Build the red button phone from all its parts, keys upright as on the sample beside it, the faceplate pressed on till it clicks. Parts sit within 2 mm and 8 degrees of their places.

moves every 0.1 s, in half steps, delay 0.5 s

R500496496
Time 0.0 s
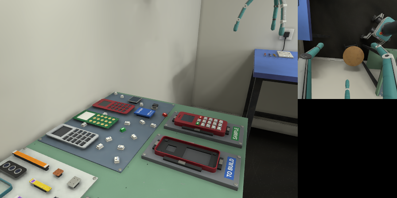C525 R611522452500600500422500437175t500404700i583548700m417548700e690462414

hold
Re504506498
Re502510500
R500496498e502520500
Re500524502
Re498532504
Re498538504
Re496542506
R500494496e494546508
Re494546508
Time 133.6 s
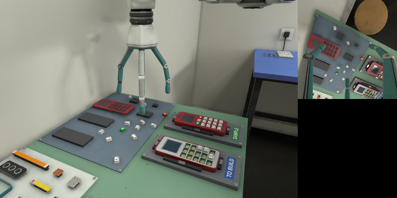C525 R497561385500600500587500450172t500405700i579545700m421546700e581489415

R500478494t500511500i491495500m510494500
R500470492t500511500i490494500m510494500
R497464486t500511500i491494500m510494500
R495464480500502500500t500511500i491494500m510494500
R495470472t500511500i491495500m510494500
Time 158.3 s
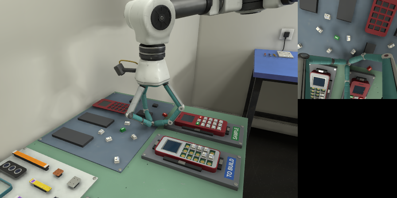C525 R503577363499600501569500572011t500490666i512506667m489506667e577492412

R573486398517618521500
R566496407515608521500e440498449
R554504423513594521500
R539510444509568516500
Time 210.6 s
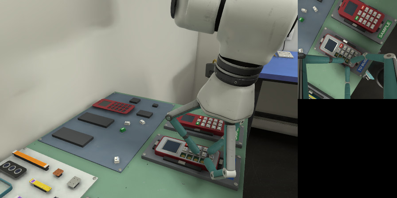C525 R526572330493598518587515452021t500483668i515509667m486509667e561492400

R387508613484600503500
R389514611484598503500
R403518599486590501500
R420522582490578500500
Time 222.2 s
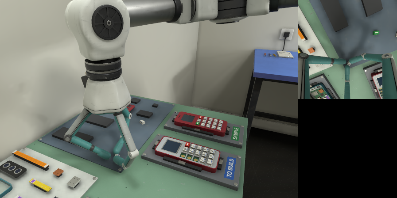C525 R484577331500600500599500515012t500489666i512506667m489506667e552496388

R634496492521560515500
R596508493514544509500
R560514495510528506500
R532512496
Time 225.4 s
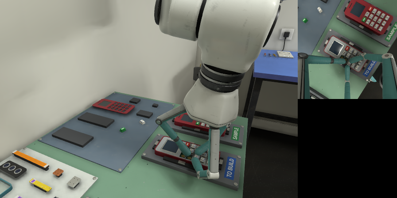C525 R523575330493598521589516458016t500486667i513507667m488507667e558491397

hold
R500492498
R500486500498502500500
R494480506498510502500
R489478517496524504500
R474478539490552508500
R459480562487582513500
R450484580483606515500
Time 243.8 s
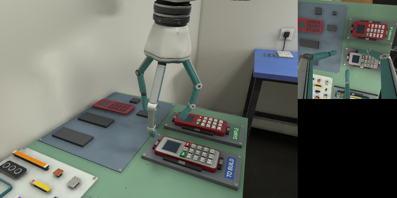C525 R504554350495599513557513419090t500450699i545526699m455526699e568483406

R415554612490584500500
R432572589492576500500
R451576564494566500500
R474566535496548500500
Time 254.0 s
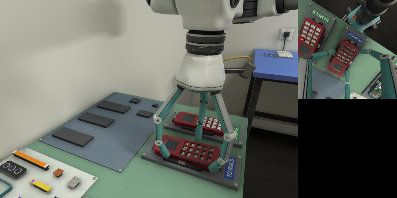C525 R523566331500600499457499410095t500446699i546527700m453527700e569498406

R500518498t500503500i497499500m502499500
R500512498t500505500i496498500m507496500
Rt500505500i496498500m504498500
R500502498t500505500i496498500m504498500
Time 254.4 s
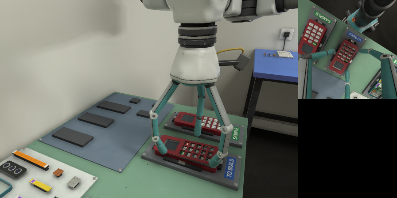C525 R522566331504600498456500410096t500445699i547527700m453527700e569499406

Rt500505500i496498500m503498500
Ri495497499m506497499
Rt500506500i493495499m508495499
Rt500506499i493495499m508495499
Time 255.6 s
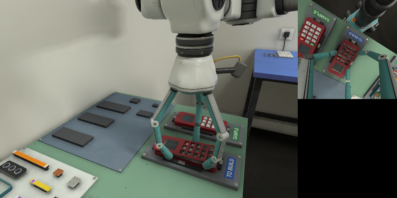C525 R522569331505600498456500410074t500454699i536522699m464523699e569500405

Rt500504500i498498500m502497500
Rt500507500i494496500m505495500
Rt500507499m506495499
Rt500503500i500498500m501497500
Rt500502500i502499500m499498500
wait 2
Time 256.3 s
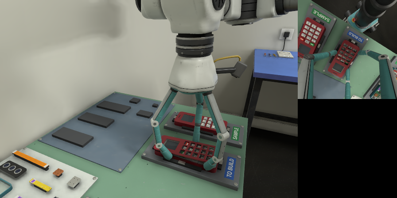C525 R522569331505600498456500410075t500454700i536523699m464523699e569500405

R502498498502500504500
R502496496504500508500
R504496496504500510500
R506498496504500510500
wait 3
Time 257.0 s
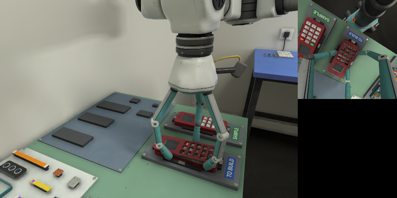C525 R522569331504600498456500410076t500454700i538523699m463523699e569500406

R500498496
hold
hold
hold
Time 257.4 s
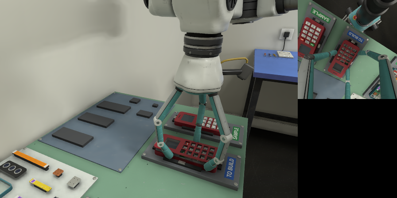C525 R523569331500600500456500410076t500454700i538523699m463523699e570499406

hold
hold
R500500498
R500502498
hold
R500502498
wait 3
R500500496500500502500
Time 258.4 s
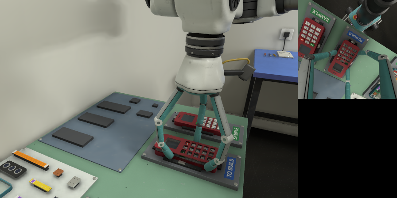C525 R523569331499600500456500410076t500454700i538523699m463523699e570499406

R500502496
R500502496498500502500
hold
R500500498
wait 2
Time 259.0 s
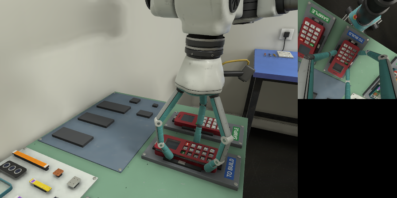C525 R523569331499600500456500410077t500454700i538523699m463523699e570500406

Rt500501500i502499500m498500500
Rt500498500i504501500m495501500
Rt500496500i506502500m494502500
Rm495502500
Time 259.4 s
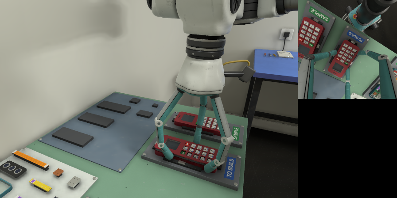C525 R523569331498600500456499410077t500454700i538523699m463523699e570500407

hold
hold
hold
hold
hold
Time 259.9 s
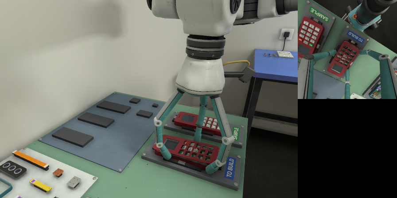C525 R523569331498600499456499410086t500450700i543525699m457525699e570500407

R500494498498496490500
R500490500497494482500
R498488500497494482500
Rt500503500i498498500m502499500
R500496498500498494500t500505500i496497500m504497500
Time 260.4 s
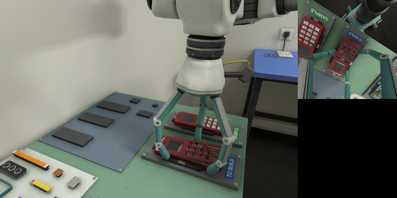C525 R523569331498600499456499410088t500450700i543525699m457525699e570500407

Rt500503500i496498500m504498500
Rt500506499i492496499m508495499
hold
R500498498t500507499i494495499m507495499
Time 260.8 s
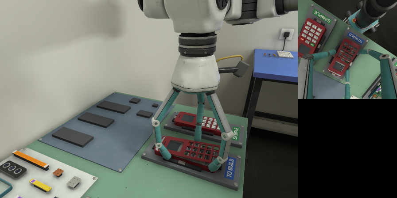C525 R523568331506600498459501409087t500450700i543525699m457525699e569500405

Ri498496500m504495500
Rt500505500i500497501m501496501
Rt500504500i502497501m499496501
Rt500503500i501498500m499497500
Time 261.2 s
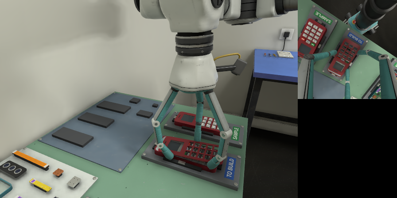C525 R523568331507600498459501409077t500453699i537523699m462523699e569500405

hold
Rt500507499i497496499m504495499
Rt500508499i496495499m505494499
hold
Rt500506500i499496500m502495500
Rt500503500i498499500m503498500
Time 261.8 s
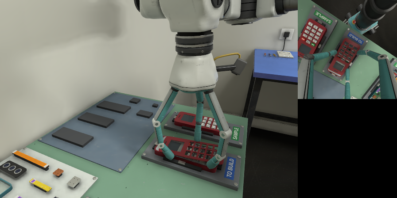C525 R523568331507600498459501409078t500453699i538523699m461523700e569500405

Rt500502500i499500500m502499500
Rt500501500m501499500
R500498498i501499500m500499500
R498494498m499499500
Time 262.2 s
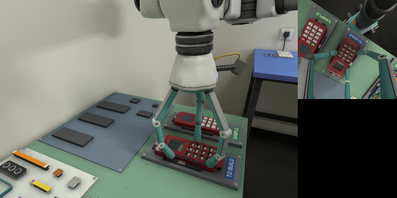C525 R523568331507600498459501409074t500455699i537521699m463522699e569500405

R496494498t500501500i501500500
R492494498502502502500
R488496499502504502500t500502500i499500500m501499500
R486496501502504504500t500501500i500500501
hold
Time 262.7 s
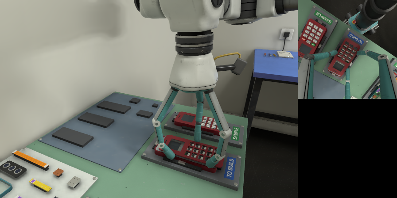C525 R523568331507600498459501409076t500454699i537522699m462523699e569500405

R494498498500502502500i501500500
Rt500499500i502501500m498501500
hold
hold
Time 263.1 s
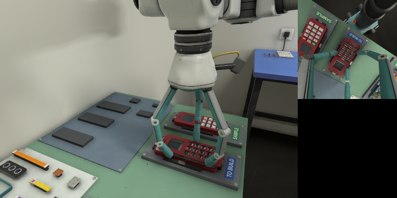C525 R522567331507600499458502409075t500456699i537522699m462522699e568499405

hold
R500492498
R500484498
R504478498502494504500
R512474497504482508500
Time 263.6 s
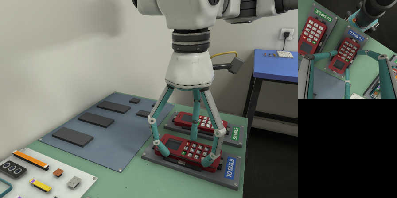C525 R521567332506600499457501410077t500455699i539523700m461523699e568499405

R530472499509458520500
R550472502515438527500
R558484501519428531500
R554498501519432529500
R538508500517448521500
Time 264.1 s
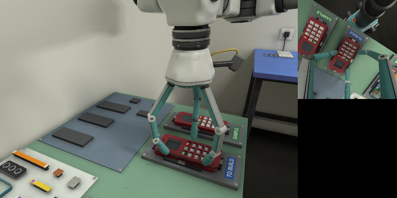C525 R521565332505600499458501409077t500455699i539523700m461523699e568497405

R522512499511468514500
R510516498506484506500
R504520496
R502518498
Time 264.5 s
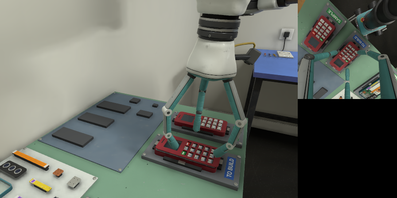C525 R527562333490599506487505401077t500455699i539523700m461523699e572492409

R500514498
R498508498
R494504500
hold
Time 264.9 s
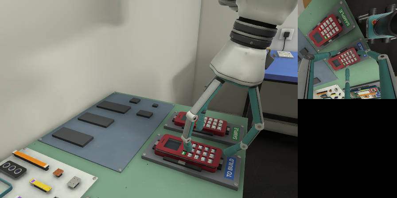C525 R530564333481598509505510401077t500455699i539523700m461523699e573492410

R494500500
R496498500
R496498500
hold
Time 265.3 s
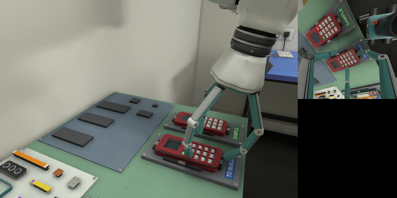C525 R530566333481598509505510401077t500455699i539523700m461523699e573493410

R498498498
hold
hold
hold
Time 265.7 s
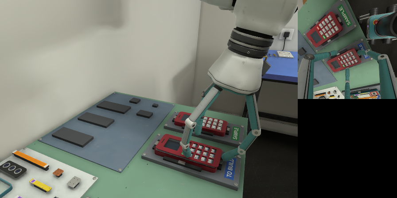C525 R530566333481598509505510401078t500455699i539523700m461523699e573493410

hold
hold
R500490498
R498482496
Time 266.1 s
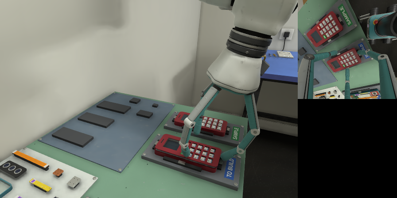C525 R529566334481598509505510401078t500455699i539523700m461523699e573493410

R494474494498500498500
R487472487496498492500
R467474474489498484500
R446482459483498477500
R438498455479500473500
R444514459481500475500
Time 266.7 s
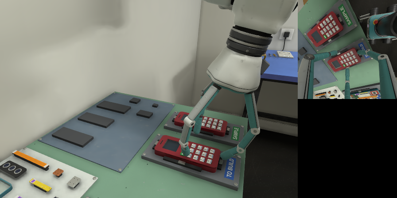C525 R529565334481598509505510401078t500455699i539523700m461523699e573492410

R463522472485500481500
R479522483
R492520492496500494500
R498516496
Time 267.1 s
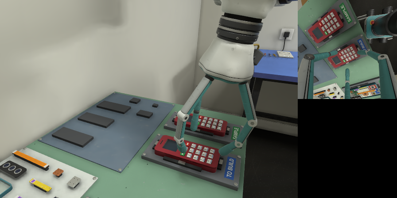C525 R525562330489599503507504400078t500455699i539523700m461523699e569493406

R500512496
hold
R500504498
hold
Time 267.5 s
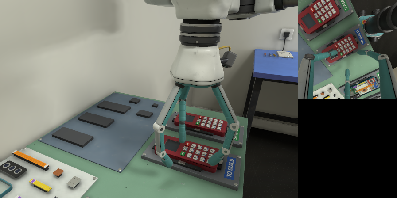C525 R519565325500600496507496400078t500455699i539523700m461523699e566497403

R500500498
hold
hold
R500502498
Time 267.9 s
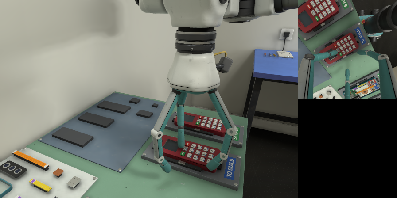C525 R519567325500600495507495400078t500455699i539523700m461523699e566498403

R500508498
R500512496
R500518496
R500520496t500499501
R500520496
R500522498
R500522498t500499502
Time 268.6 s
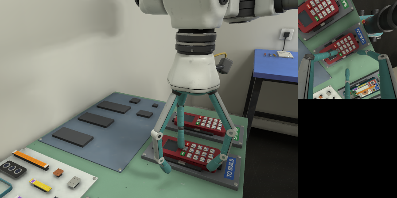C525 R519567325500600495507495400077t500455699i539523700m461523699e566499403

hold
R500522496
Rt500498503
Rt500497503
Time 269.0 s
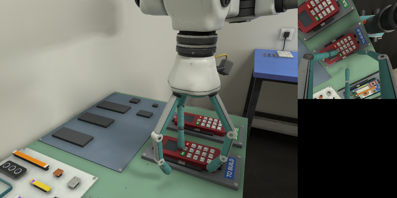C525 R519568325500600497507497400077t500455698i539523700m461523699e565498402

hold
hold
R500510498
R502494498
